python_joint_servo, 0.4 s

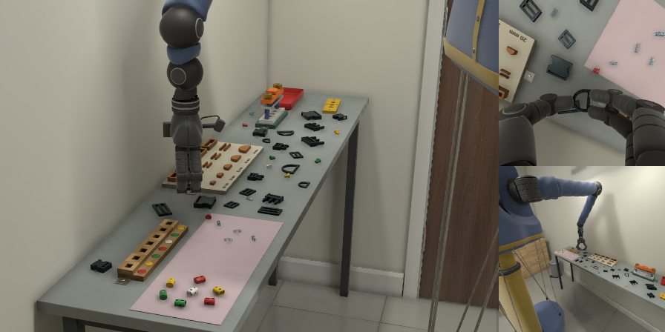R joints 100 32 -147 105 -39 -4 62, 679 -283 67, 0 -2 -100, -10 100 -2, 23, tips 0 -24 159, 15 21 160, -15 21 160. Torso joints 879. Base. Camera 647 1338 722, -6 -93 -35, -100 6 1
arm.servo_j([1.742, 0.551, -2.558, 1.824, -0.682, -0.067, 1.075])
arm.gripper.move(0.023)
arm.move_thumb(0.000, -0.024, 0.159)
arm.move_index(0.015, 0.021, 0.160)
arm.move_middle(-0.015, 0.021, 0.160)
torso.move(0.879)
base.move(0.000, 0.000, 0.000)

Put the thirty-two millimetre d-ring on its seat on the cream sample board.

arm.servo_j([1.748, 0.768, -2.559, 1.867, -0.728, -0.116, 0.431])
arm.gripper.move(0.008)
arm.move_thumb(0.000, -0.018, 0.155)
arm.move_index(0.015, 0.016, 0.158)
arm.move_middle(-0.015, 0.016, 0.158)
torso.move(0.880)
base.move(0.000, 0.000, 0.001)
